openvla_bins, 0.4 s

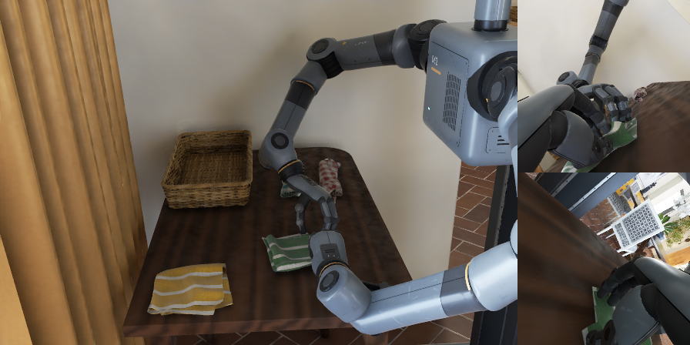R 135 137 1248, -4 100 8, 86 7 -50, 43, tips 15 17 123, 26 77 125, 6 77 124, -15 77 121. L 148 181 1123, -2 36 93, 9 93 -36, 0, tips 17 -43 122, 25 -60 124, 6 -59 126, -13 -54 121. Base. Camera 648, -4 -92 -40

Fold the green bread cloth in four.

132 127 130 127 149 135 51 128 138 128 127 117 128 128 119 128 129 119 128 128 128 128 128 128 128 0 128 128 128 128 128 128 128 128 128 128 128 128 128 128 128
